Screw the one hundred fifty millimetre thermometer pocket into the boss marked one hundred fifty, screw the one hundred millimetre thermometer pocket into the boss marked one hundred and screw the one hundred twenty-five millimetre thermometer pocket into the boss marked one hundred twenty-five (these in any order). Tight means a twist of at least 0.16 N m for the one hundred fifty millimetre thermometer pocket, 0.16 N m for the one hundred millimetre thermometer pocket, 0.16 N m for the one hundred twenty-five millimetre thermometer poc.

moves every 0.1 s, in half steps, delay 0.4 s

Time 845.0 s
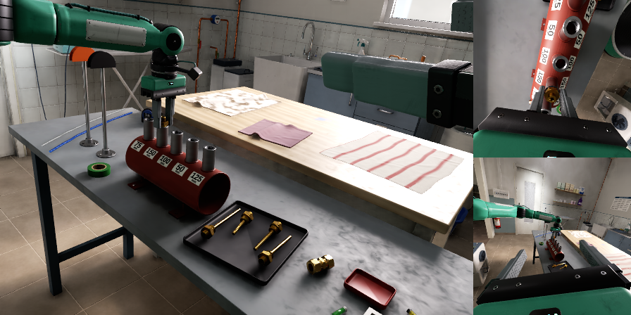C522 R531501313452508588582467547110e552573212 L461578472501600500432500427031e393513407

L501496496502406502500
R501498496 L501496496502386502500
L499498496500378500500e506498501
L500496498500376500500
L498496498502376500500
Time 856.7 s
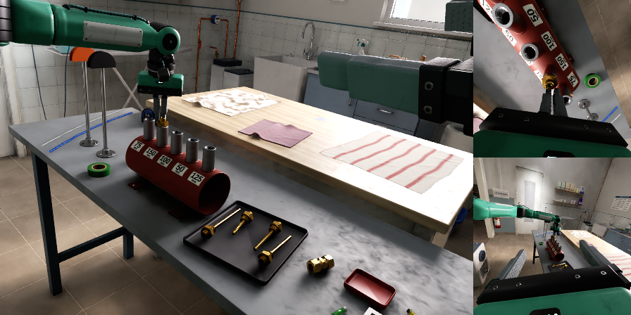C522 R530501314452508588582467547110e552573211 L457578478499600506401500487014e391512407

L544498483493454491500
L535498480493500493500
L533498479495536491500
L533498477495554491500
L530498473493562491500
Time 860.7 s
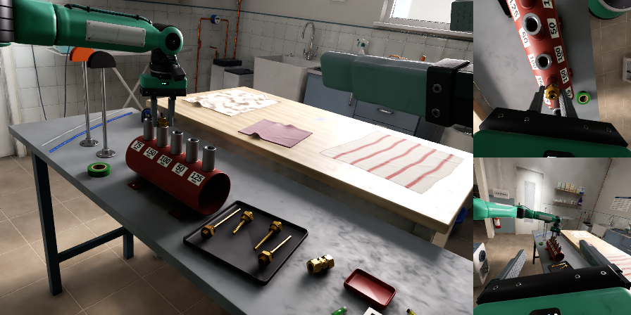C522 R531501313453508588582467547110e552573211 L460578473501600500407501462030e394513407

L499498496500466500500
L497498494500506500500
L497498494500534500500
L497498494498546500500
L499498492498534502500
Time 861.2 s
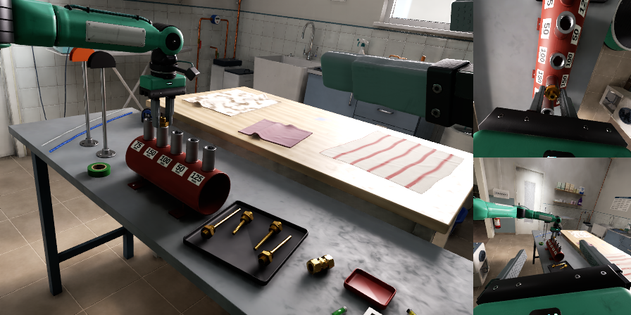C522 R531501313453508588582467547110e552573211 L460577472500600500436500423030e394514407

L499498492500518502500
hold
hold
L499496496500500500500
hold
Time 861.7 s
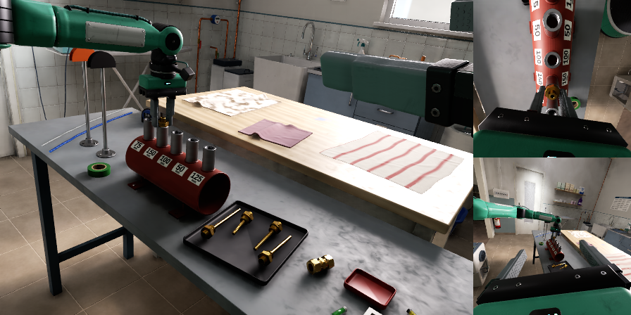C522 R531501313452508588582467547110e552573211 L460578473500600500421500439030e393514407

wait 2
L499496496500500500510
L499496496500500500507
hold
L499496496
hold
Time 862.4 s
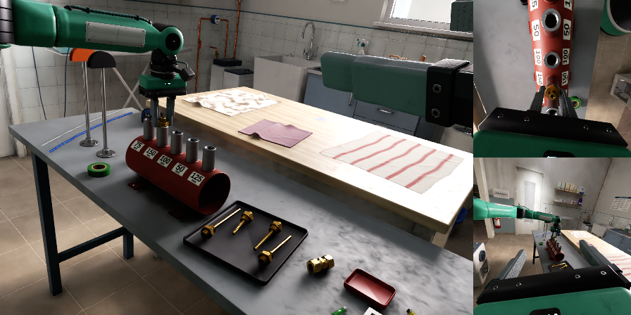C522 R531501313453508588582467547110e552573211 L460578473500600501420500440030e393514407

L499494496
L501492494498500500500
L501492494498498500500
L501496494500496500463
L499498496500498500500
L500498498500504500500
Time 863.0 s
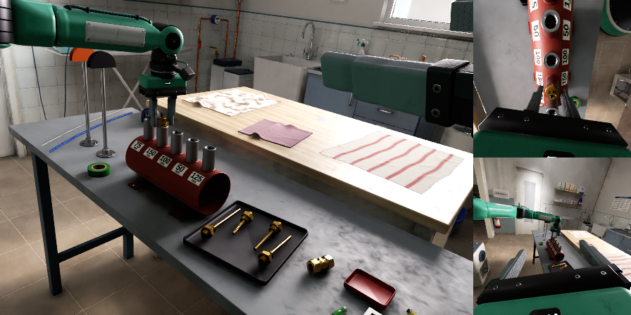C522 R531501313453508588582467547110e552573211 L460577472500600500420500440037e393514407

L497498496500514500500
L497498496500526500500
L497496496500534500500
L497496496500536500500
L497496496500526500500
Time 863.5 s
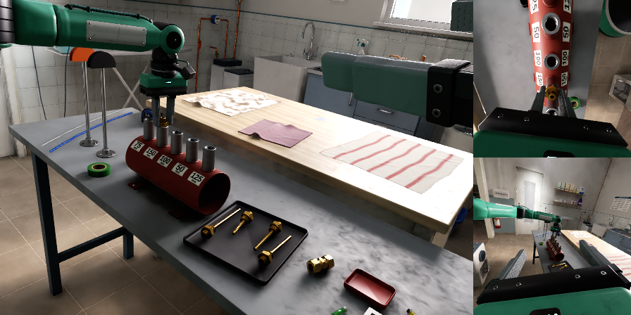C522 R531501313453508588582467547110e552573211 L461577472500600500420500440027e394514407

hold
hold
L497496496500530500500
L497496496500562500500
L499496496500582500500
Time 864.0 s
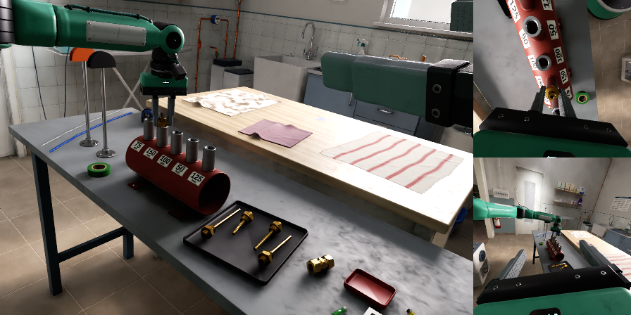C522 R531501313452508588582467547110e552573211 L461577472500600500407500463027e394514407

L499496496500586500500e508496501
L499496496500580498500
L499496496500568498500
L499496496500556500500
L499496496500544500500
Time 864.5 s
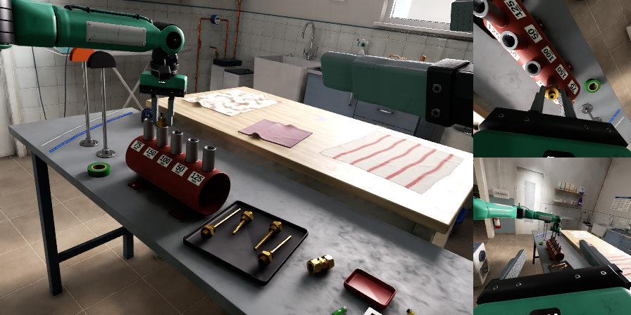C522 R531501313452508588582467547110e552573211 L461577472500600500400500507027e394515407

L499496496500526500500
hold
hold
L499496496500492500513
L499496496500478500500
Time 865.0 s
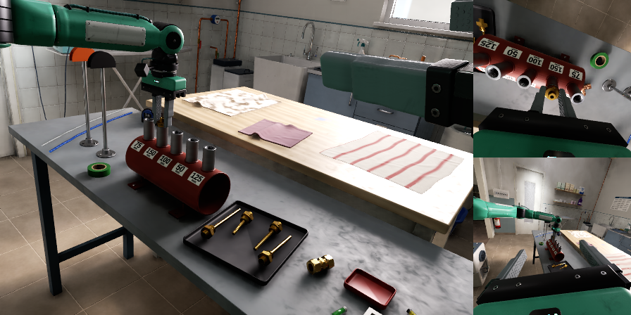C522 R531501313453508588582467547110e552573211 L461577472500600500417500556027e393514407

L499496496500442500500
L500498498500406500500e508496501
L500498498500388500500
L500496498500384500500
L499496496500384500500
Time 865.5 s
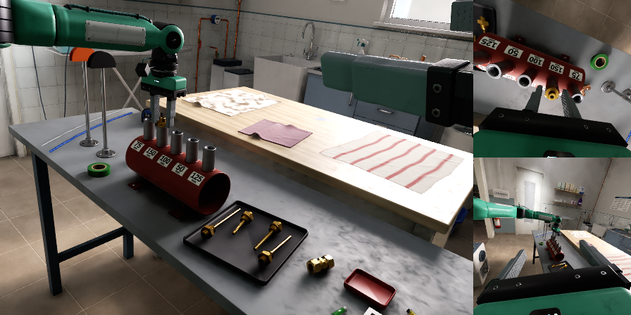C522 R531501313453508588582467547110e552573211 L461577472500600500412500548040e393514407

L499496496500384500500
L499496496500384502500e510502500
L499498496500384502500
L500496498500384502500
L497498496500384500500e506502501
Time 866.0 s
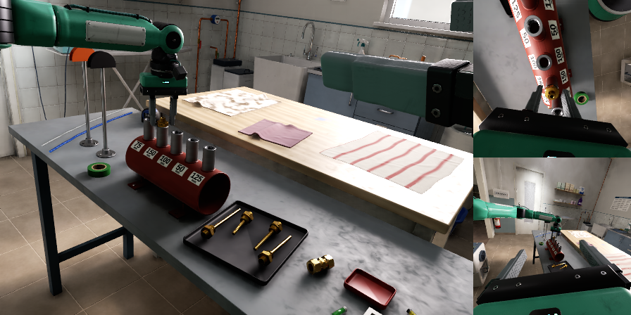C522 R531501313453508588582467547110e552573212 L461577472500600500413500450040e394514407

L499496496502384500500
L499496496502384502500
L499496496500386500500
L499498496500390500500e510502502
L500498498500414500500
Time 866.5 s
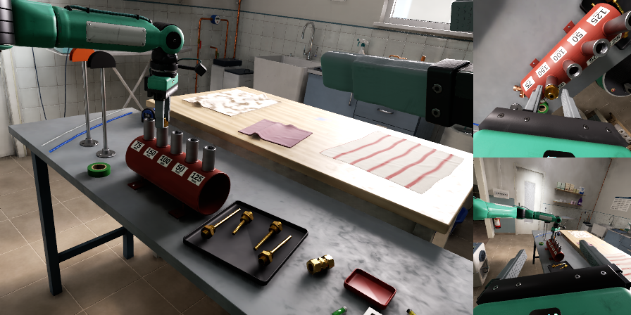C522 R531501313453508588582467547110e552573211 L460577472500600500500500400040e394515407

L500496498500444500461
L499496496500482500500
L499498496500518500500
L499498496500562500500
L499498496500596500500e506494501
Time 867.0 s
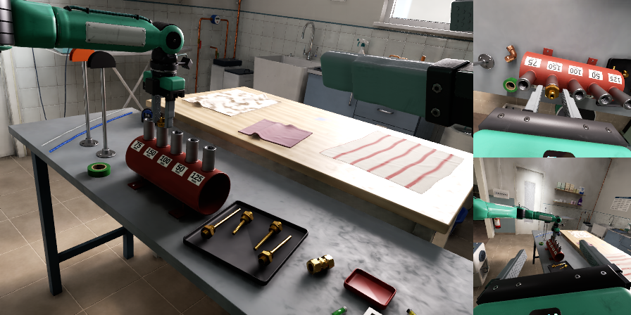C522 R531501313453508588582467547110e552573211 L461577472500600500579500439040e394515407

L499498496500612500500
R499498496 L499498496500612500500
L499498496500592498500
L499496496500568498500
L499496496500538500500
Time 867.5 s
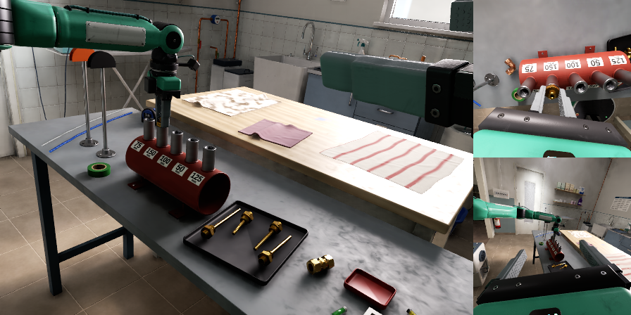C522 R531501313453508588582467547110e552573211 L461577472500600500545500411027e394515407

L501496496500516500500
hold
hold
L501496494500504500511
hold
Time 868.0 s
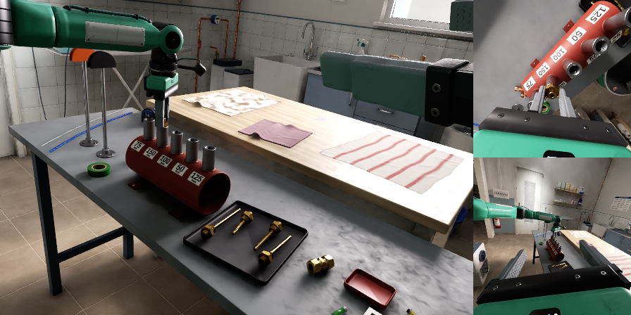C522 R531501313453508588582467547110e552573212 L460577472500600500486500401028e393515407

hold
hold
L498488498
L499470496
L508454485502496498500
L518444463503490495500
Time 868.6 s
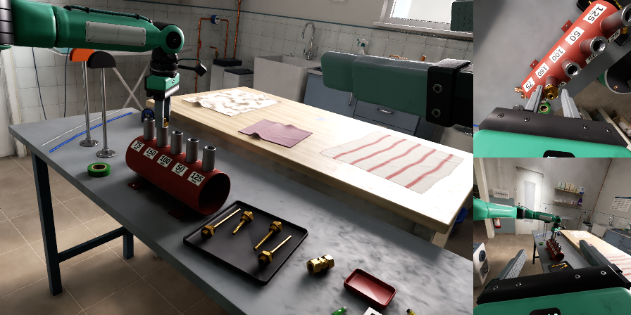C522 R531501313453508588582467547110e552573211 L461577472500600500485500401039e393515407

L531450439507482493500e471484498
L544460416509472491500e465486495
L553476401510468488500e469494495
L559486396510466486500e477500495
L559494400510466486500
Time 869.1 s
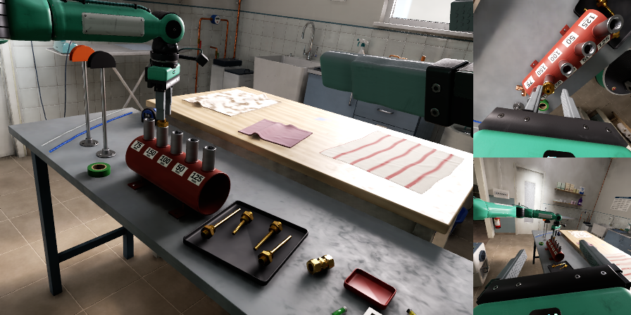C522 R531501313452508588582467547110e552573212 L462569469502600501488501401039e391513407

L562502403510468484500
L563510407508468485500
L561518412508468485500
L564528415508470485500
L566534419508470485500
